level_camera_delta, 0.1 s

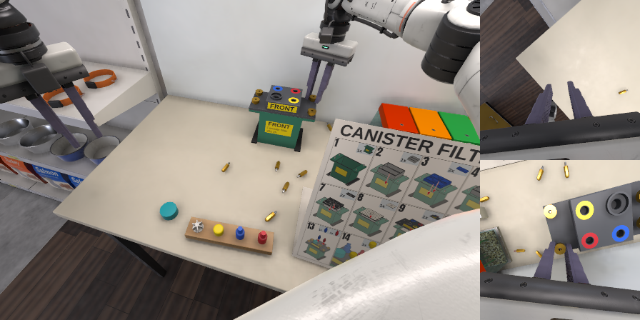R 234 356 582, -1 100 -2, -79 1 62, 22. L -333 295 330, 0 100 0, 72 0 69, 34. Base. Head -23 49. Camera 511, 0 75 66, 100 0 0

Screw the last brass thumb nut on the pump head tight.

R498500501501552501478 L500500500 B500500500
